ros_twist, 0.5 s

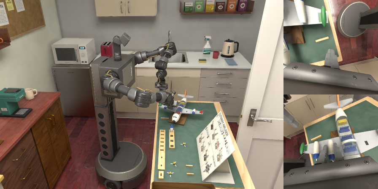R 528 -18 124, 3 74 -67, 100 -3 0, 19. L 398 120 134, 0 0 -100, -96 29 0, 0. Base. Camera 821 -1629 1080, -29 84 -46, 95 32 -2

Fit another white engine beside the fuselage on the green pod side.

right_twist: {linear: {x: 0.001, y: 0.002, z: -0.019}, angular: {x: 0.00, y: 0.00, z: 0.02}}
right_gripper: {position: 0.009}
left_twist: {linear: {x: 0.000, y: 0.000, z: 0.000}, angular: {x: 0.00, y: 0.00, z: 0.00}}
left_gripper: {position: 0.000}
cmd_vel: {linear: {x: 0.000, y: 0.000}, angular: {z: 0.000}}
